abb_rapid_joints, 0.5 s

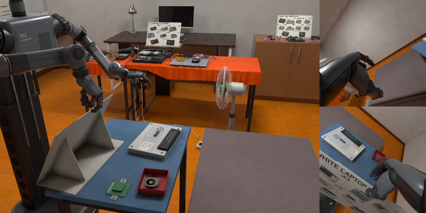R joints 61 65 -65 124 67 -81 68, 500 -125 1075, -37 -3 -93, 93 7 -37, 35, tips 17 21 124, 26 72 125, 6 73 125, -13 40 67. L joints -38 69 -12 104 -51 -33 128, 421 504 921, 42 20 -88, -80 -37 -47, 50, tips 17 -1 124, 28 -91 125, 6 -43 75, -13 -40 66. Torso joints 781. Base. Camera 1220 -961 1558, -39 82 -42, 91 42 -2
T_ROB_R: MoveAbsJ [60.8,65.3,-64.7,124.5,67.0,-80.9,68.1], vmax, fine, tool0;
T_ROB_R: g_MoveTo 35.2;
T_ROB_R: Set_thumb [16.8,20.8,123.8];
T_ROB_R: Set_index [25.8,72.3,124.7];
T_ROB_R: Set_middle [5.6,72.6,124.8];
T_ROB_R: Set_ring [-13.1,40.4,66.8];
T_ROB_L: MoveAbsJ [-37.6,68.5,-12.3,103.5,-51.3,-32.9,127.6], vmax, fine, tool0;
T_ROB_L: g_MoveTo 50.0;
T_ROB_L: Set_thumb [16.7,-0.9,123.5];
T_ROB_L: Set_index [27.6,-91.3,125.2];
T_ROB_L: Set_middle [5.6,-43.5,74.8];
T_ROB_L: Set_ring [-13.1,-40.1,66.2];
Set_torso [780.6];
Set_base [0.0,0.0,0.0];

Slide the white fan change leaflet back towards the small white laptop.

T_ROB_R: MoveAbsJ [56.4,65.4,-67.5,126.1,60.9,-77.9,70.0], vmax, fine, tool0;
T_ROB_R: g_MoveTo 35.3;
T_ROB_R: Set_thumb [16.4,20.5,124.1];
T_ROB_R: Set_index [25.6,72.5,124.8];
T_ROB_R: Set_middle [5.6,72.3,125.2];
T_ROB_R: Set_ring [-13.1,40.4,66.9];
T_ROB_L: MoveAbsJ [-37.4,68.5,-12.4,103.5,-51.2,-32.9,127.5], vmax, fine, tool0;
T_ROB_L: g_MoveTo 50.1;
T_ROB_L: Set_thumb [16.8,-0.8,123.5];
T_ROB_L: Set_index [27.4,-91.5,125.2];
T_ROB_L: Set_middle [5.6,-43.5,74.9];
T_ROB_L: Set_ring [-13.3,-40.0,65.8];
